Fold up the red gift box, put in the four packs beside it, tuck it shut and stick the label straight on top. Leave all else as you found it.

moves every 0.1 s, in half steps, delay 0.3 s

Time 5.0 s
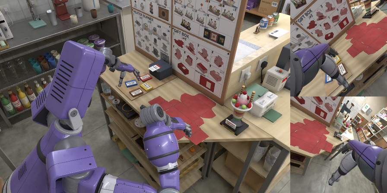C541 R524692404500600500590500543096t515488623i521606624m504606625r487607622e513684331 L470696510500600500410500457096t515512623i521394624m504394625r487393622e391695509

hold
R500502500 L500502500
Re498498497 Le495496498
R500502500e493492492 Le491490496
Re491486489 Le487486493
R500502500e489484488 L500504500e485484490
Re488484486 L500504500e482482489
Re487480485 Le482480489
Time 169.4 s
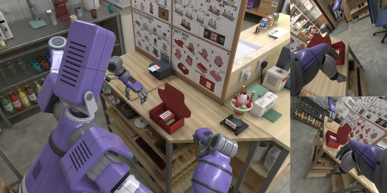C541 R552701398496599516478483596026t515527624i524567626m507567626r490540566e526685311 L479701475500600500408500539069t515495625i521412626m504412625r487411621e386633498

B501488516
B501493509
hold
hold
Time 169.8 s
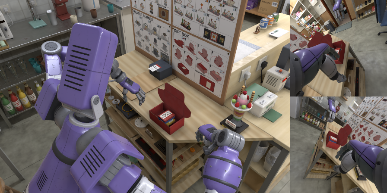C541 R555701402495599516471483594026t515527624i524567626m507567626r490540566e535685313 L476701472500600500405500531069t515495625i521412626m504412625r487411621e383633489

hold
hold
hold
hold
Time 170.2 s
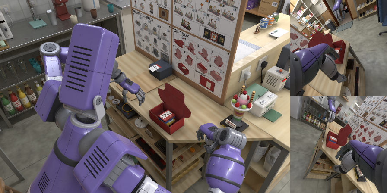C541 R556701402495599516470483594026t515527624i524567626m507567626r490540566e536685313 L476701472500600500405500530069t515495625i521412626m504412625r487411621e383633489

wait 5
L499500503
L495498507500496500500
L490496515503492501500
L485492522503490501500
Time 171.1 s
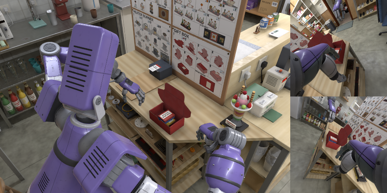C541 R556701402495599516470483594026t515527624i524567626m507567626r490540566e536685313 L476701472500600500405500530069t515495625i521412626m504412625r487411621e383633489

L482492529503488501500e475510491
L477490533502484499500e470510487
L474490535500480500500e464514486
L473490538500478500500e463524487
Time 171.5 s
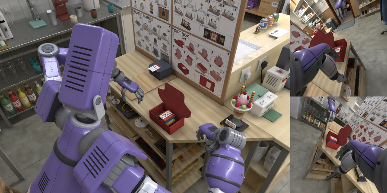C541 R556701402495599516470483594026t515527624i524567626m507567626r490540566e536685313 L474699476500600501403499525069t515495625i521412626m504412625r487411621e378635487

L471490539500476500500e460532486
L474492535500476500500e463538487
L476494532497476499500e468548488
L482496526496476497500e475554489
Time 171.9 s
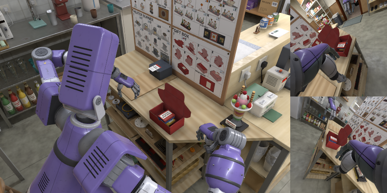C541 R556700402495599516470483594026t515527624i524567626m507567626r490540566e536685313 L468697483500600502401500510069t515495625i521412626m504412625r487411621e370640484

L487496521495476496500
Re501500502 L496498514493480495500e493564495
L508500509492482493500e504566500
L520498503493484495500e517564506
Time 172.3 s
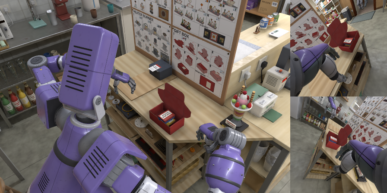C541 R556701402495599516470483594026t515527624i524567626m507567626r490540566e536685313 L464696490502600499400502493069t515495625i521412626m504412625r487411621e365652482

L528498496493486495500e531564510
L538492490493490495500
L546488483495492496500
L553482480497494495500e562546520
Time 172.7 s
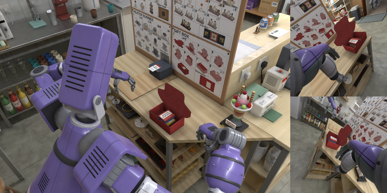C541 R556701402495599516470483594026t515527624i524567626m507567626r490540566e536685313 L466696491506600494402505479069t515495625i521412626m504412625r487411621e368666483

L556478478e567532522
L557474475501498497500e570522523
L558468472505500497500e575514522
L555466471507500496500e573506519
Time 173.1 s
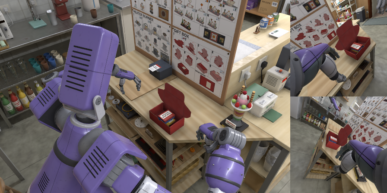C541 R556701402495599516470483594026t515527624i524567626m507567626r490540566e536685313 L476693487510599491404508474069t515495625i521412626m504412625r487411621e380676487

L551464472508500498500e570496518
L544466473508500498500e563490515
L540468473508500498500e560486512
L533470477508500498500e549484509
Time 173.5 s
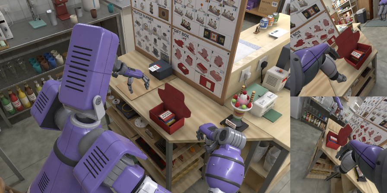C541 R556701402495599516470483594026t515527624i524567626m507567626r490540566e536685313 L488686482512599494404510474069t515495625i521412626m504412625r487411621e396677492

L526474481508500498500e541484507
L521478484506500499500e535486505
L515484487504500500500e527488503
L509490492504500500500
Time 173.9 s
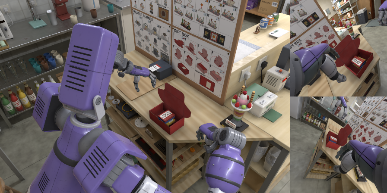C541 R556701402495599516470483594026t515527624i524567626m507567626r490540566e536685313 L496680477513599500404513474069t515495625i521412626m504412625r487411621e407674494

L504496495
hold
hold
hold
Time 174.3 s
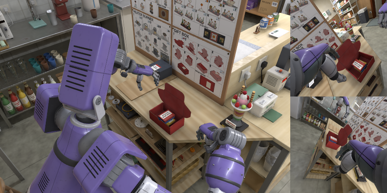C541 R556701402495599516470483594026t515527624i524567626m507567626r490540566e536685313 L499677475513599504404514475069t515495625i521412626m504412625r487411621e411672494

R470508537500488488500 L537488497498486501500t500495500i500505500m500506500r500506500
R440516573500476479500 L577478494499472503500t500489500i500511500m500511500r500512500
R427520594500472475500 L599478492497464504500t500488500i500511500m500512500r500512500
R427520591501472474500 L598486495497464504500t500489500i500512500m500512500r500512500
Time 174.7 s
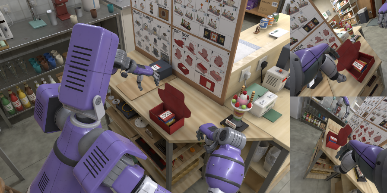C541 R554701404497599516467484593026t515526624i524567626m507567626r490540566e537686315 L501676474513599504405514471067t515494625i521413626m504413625r487413621e415672494

R428518589503472473500 L593494498497464504500t500490500i500505500m500505500r500505500
R427518587501470474500 L587502499500466504500t500496500i500506500m500505500r500505500
R428518589501472474500 L566528499499474503500t500497500i500504500m500503500
R433524586502474476500i500499500m500499500 L540552498500484500500t501497499i500503499m500502499r500503500
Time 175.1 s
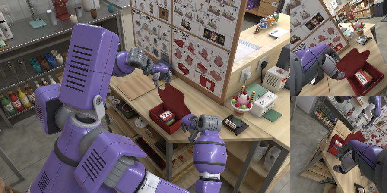C541 R539706424513598517446492584026t515526624i524567626m507567626r490540566e539692332 L521673473509600504415509448038t515480625i521427626m504427625r487427621e440667489

R459546569502480483500t500501500 L515556498500492500500t502483496i500510498m500505499
R488568548501488490500 L503542498t500498500i500502500m500501500
R509574527 L501534497t501488497i500508498m500504499e490514503
R513562515t500502500i500496500m500497500 L501532497t499505502i500499501m500501501r500502500
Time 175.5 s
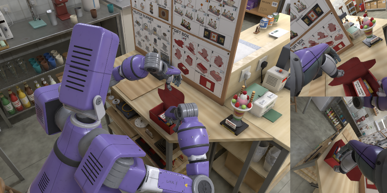C541 R527711441525594521431502573025t515527624i524566626m507567626r490541566e538696350 L530681473506600505423507437027t516473624i521432625m504431625r487430621e448669485

R511536508t500504500i500494500m500494500 L497520499t499500501i500502501m500504501r500505500
R504514503t500504500i500494500 L498506501t499502502m500503501
R502504499t500504500i500494499m500494499 Lt500497500i500504500m500505500r500505500
R502502499t500504500i500494499m500494499 Lt500496500i500505500m500506500r500505500
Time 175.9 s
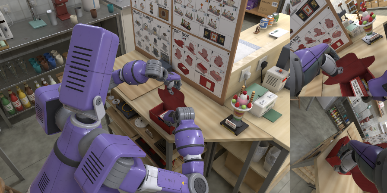C541 R529724446526594522430503571019t515529624i524563626m507563626r490540566e535700351 L531687473506600505423508437020t515470624i521436625m504434625r487433621e446672485

Rt500504500i500494500m500495500 Lt500496500i500505500m500505500r500505500
Rt500504500i500499500m500496500 Lt500496500i500505500m500505500r500505500
Rt500504500i500502500m500496500 Lt500496500i500506500m500506500r500505500
Rt500501500i500498500m500499500 L500500500502500499500t500496500i500506500m500506500r500505500
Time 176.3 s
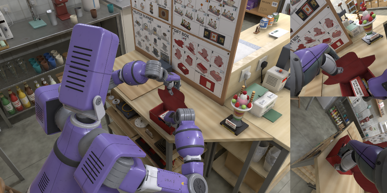C541 R529724446526594522430503571007t515534624i524556625m507556625r490540566e535701351 L531687473506600505423508437011t515466624i521441626m504441626r487439621e446672485

Rt501515494i498490497m499494496r500500499 L496502497509500488500t500496500i500506500m500506500r500505500
Rt503529486i496483493m498487492r500500497 L494504497518500479500t500496500r500505500
R501504502t505538479i495480490m498482489 L492504493522500474500t500493498i500506498m500502499r500507500
R501504502r500500497 L493504495523500471500t502478490i499514493m501506496r500506500
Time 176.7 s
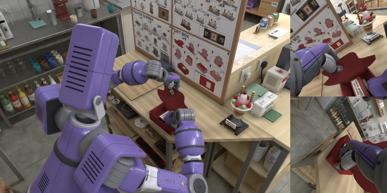C541 R529724445526594522430503571003t515536624i524555626m506554625r490541565e535701350 L530687473509599508423512437000t515462624i521447626m504447626r487445622e445673485

R501506502i496480490r500500497 L494506494523500471500t505465480i498521488m501510493r501506497
R501510502 L495506496523500471500t506461477i497522488m501511494r502508496
R501512502r500501497 L497506495523500471500i497523488r502509496e471522502
R504514503 L499508498523498471500t505463479m501511494r502508496
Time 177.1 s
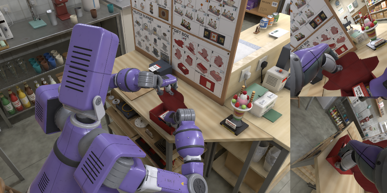C541 R529725446526594522430503571000t515538623i524554625m506553624r490541562e535701351 L530688472528593523428537441000t516460624i522449625m504449625r486449623e439678487

Rr500501497 L500510500521498472500r502509496
L500512500521500472500
L502514499523500471500
Rr500501498 L503516501523500471500
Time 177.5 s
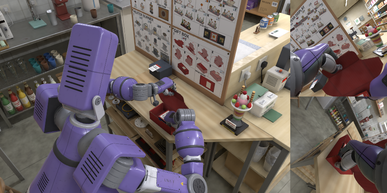C541 R530725446526594523430502571000t515538623i523553625m506553624r490542558e535701350 L529688472546580538438560449000t515460624i521449625m507449625r486449622e433683487

L503518501522500469500e479530491
L500518500523500471500r503510495e483526491
L500518500521498472500e487528489
L503520501521498472500e489530485
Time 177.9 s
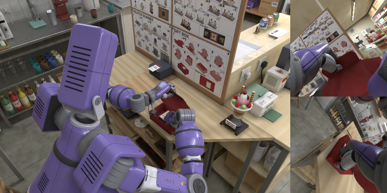C541 R530725446526594523430502571000t515538623i523553625m506553624r490543556e535701351 L529689472561562550452579461000t515459623i521449625m507449625r486449623e428689485

L504520503522500469500e491528484
L503522501523500471500
L503522501521500472500
L504520503519500473500t504472486i499518492m498510495r501507496
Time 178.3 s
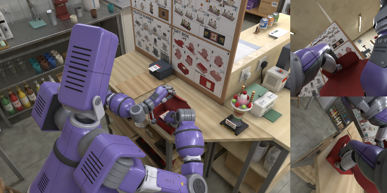C541 R530725446526594523430502571000t515538623i523553625m506553624r490543555e535701351 L529691472571539558470592476000t515459623i521449625m507449625r487449622e426695483

L505516502511500482500t501490497i500506498m499503499r501503499
Lt500501500i500499500m501500500r500499500
Lt500501500i500499500m501499500r500499500
Lt500501499i500498499m501498499r500498500
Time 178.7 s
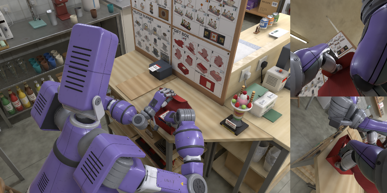C541 R530725446526594523430502571000t515538623i523553625m506553624r490543555e535701351 L529693472576517562486598489000t515460624i520449626m506448625r487448622e426699480

L504504503t500502499i500498499m500498499r500498500
Lt500506500i500493500m500494500r501496499
Lt500511501i500486500m500489500r501489499
Lt500514501i500482499m499488500r501485499
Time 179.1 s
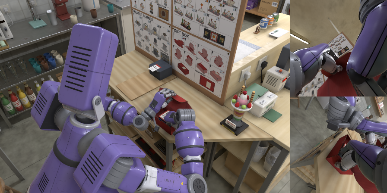C541 R530725446526594523430502571000t515538623i523554625m506553624r490543555e535701351 L530693472577517562487599489002t515462623i521446625m508445625r487445623e426699480

Lt500513501i500484499m497491500
Rt504536480m498484491 Lt500510500i500495500
Li500502501r500499500
Lt500501500
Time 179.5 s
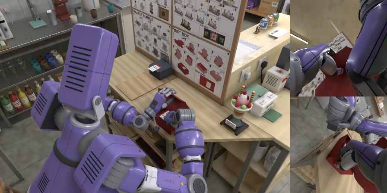C541 R530725446526594523430502571000t515538623i523554625m506553624r490543555e535701351 L530693472576517562487598489031t515476624i521428624m506433625r488431622e426699479

Lt501492499i501500500m500502499r500504500
L501500502499500503500t502480496i500505498m500505498
L497494499492500511500t503471492i500511497m500508498
L494488497484500520500t502474491i499513497m500506498r500497500e493484513
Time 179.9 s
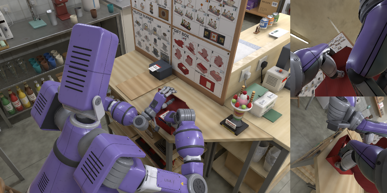C541 R530725446526594523430502571000t515538623i523554625m507553624r490543555e535701351 L530693472576517562487598489034t515479624i521429625m504431625r488431622e426699479

L493484495478500526500t501490497i500507499m500502499e497480515
L492478493476500527500t500499500i500501500m500502500r500503500e501478513
L487472489477500529500t500502501i500497501m500500501r500503500e503478514
L480468486479500528500t500503500i500496500m500498500r500502500e507476512
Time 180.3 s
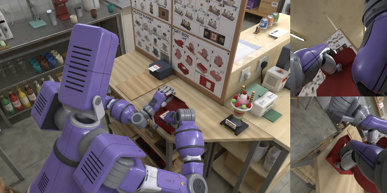C541 R530725446526594523430502571000t515538623i523553625m507553624r490543555e535701351 L528692471573533560475594479000t517455618i520440622m504439623r488431622e425697482

L472456479480500525500t500503500i500496500m500497500r500498500e514474513
L467448475480500525500t499508503i500496501m500496501e524470510
L479452482479500528500t499516504i500491502m500491502r500494500e533468509
L494464494479500528500t499520504i500488502m500488502r500491500e536466507
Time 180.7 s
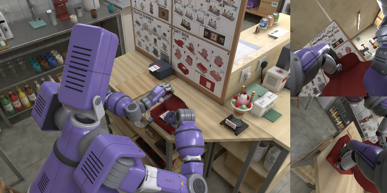C541 R530725446526594523430502571000t515538623i523553625m507553624r490543555e535701351 L524686468565555553458583465006t517458619i521436623m504437623r488433622e426692484

L510478506477500529500t499517503i500491501e537468504
L516484512477500529500e533468502
L518486515477500529500t499505501e532468500
L518486515478500526500e532470500
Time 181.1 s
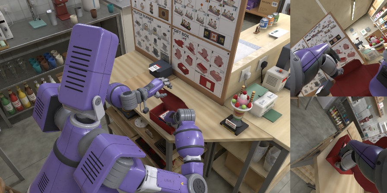C541 R530725446526594523430502571000t515538623i523554625m507553624r490543555e535701351 L521678465552574542443567453037t516477624i521425625m504426625r488425622e433685486

L517490514479500523500e532474496
L514492513482500521500e526478497
L511492508488500516500e520482498
L507498505493500508500
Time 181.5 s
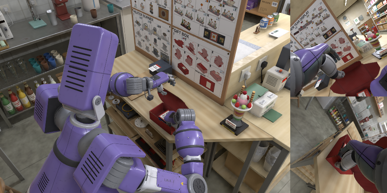C541 R530725446526594523430502571000t515538623i523554625m507553624r490543555e535701351 L524676468537588529432547444044t515482625i521424625m504424625r488423622e440679486

L505498504497500504500
hold
hold
hold
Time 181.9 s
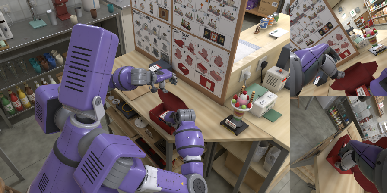C541 R530725446526594523430502571000t515538623i523553625m507553624r490543555e535701351 L525675468529593524428538442044t515482625i521424625m504424625r488423622e443677485

hold
hold
L504502503
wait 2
L501502502
hold
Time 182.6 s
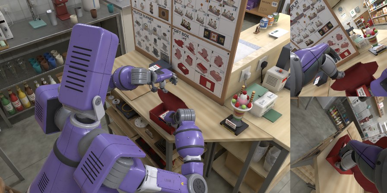C541 R530725446526594523430502571000t515538623i523553625m507553624r490543555e535701351 L525675469529593524428538442044t515482625i521424625m504424625r488423622e443677485

L505504504497500502500t500496500i500502500m500503500r500503500
L521508518489498513500t500494500i500504500m500505500r500505500
L539514533482496521500t500494500i500504500m500505500
L549520542478496526500t500495500i500504500m500505500r500505500
L544522537478498526500t500501500i500501500m500499500r499500500
L519532517483498519500
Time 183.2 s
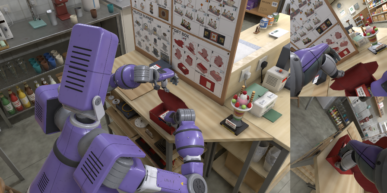C541 R530725446526594523430502571000t515538623i523553625m507553624r490543555e535701351 L529677472521596518426528438035t515477625i521427625m504429625r488428622e446675484

L494538494492498509500t500502500i500501500m500499500r500499500
L480536484i500501500
L480528484t500498500i500502500m500503500r500503500
L483524486t500495499m500501500
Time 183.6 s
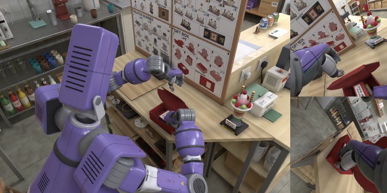C541 R530725446526594523430502571000t515538623i523553625m507553624r490543555e535701351 L533683475507600506425509435035t515478625i521428625m504428625r487428622e450675482

L486528487t501489497i500505499m500503499r500501500e486512503
L491530492t500501500i500501500m499500500
L494532494t500502501i500501500m500503500r500502500
L499532498t500502501m500501500
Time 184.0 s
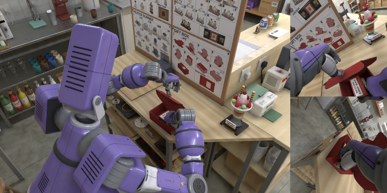C541 R530725446526594523430502571000t515538623i523554625m507553624r490543555e535701351 L529689472507600506425509435026t515471623i521431625m504431625r487431622e447679482

L501534502t501490498i500506499m500504499r500505500
L506536506t502477492i500513496m500507497
L508530507t504467485i500520493m500511496
L505518504t503473486i499517494m500510497
